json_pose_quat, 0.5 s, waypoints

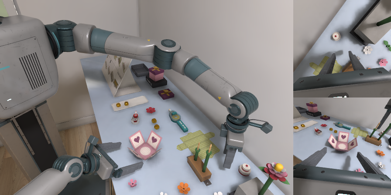R 466 133 60, 17 83 -53, 98 -20 0, 128. L 802 328 75, 5 2 -100, 26 -96 0, 55. Base. Camera 808 -216 688, -47 67 -58, 82 57 -1
{"right": {"position": [0.466, 0.133, 0.060], "rotation": [0.306, -0.677, -0.553, -0.376], "gripper": 0.128}, "left": {"position": [0.802, 0.328, 0.075], "rotation": [0.005, -0.991, -0.134, -0.028], "gripper": 0.055}, "base": [0.000, 0.000, 0.000]}

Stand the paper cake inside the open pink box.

{"right": {"position": [0.466, 0.132, 0.060]}, "left": {"position": [0.875, 0.367, 0.079], "rotation": [0.015, -0.981, -0.080, -0.176]}}
